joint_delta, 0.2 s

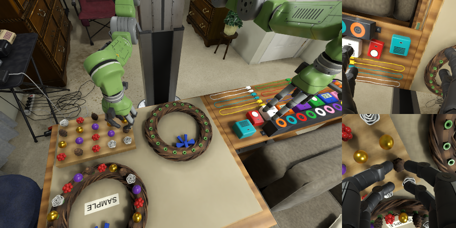R joints 15 -13 59 60 129 136 50, 479 -307 116, -1 0 -100, 44 90 0, 14, tips 18 -15 147, 18 15 146, -18 15 147, -18 -15 147. L joints 3 33 51 25 127 139 -135, 645 227 256, 0 0 -100, 19 -98 0, 126, tips 18 74 147, 18 -74 147, -18 -74 147, -18 74 147. Torso joints 804. Base. Camera 833 -258 627, -54 22 -81, 30 95 6

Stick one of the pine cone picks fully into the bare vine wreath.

R502502482512512483530501t500500500i500500500m500501500r500499500 B500500500
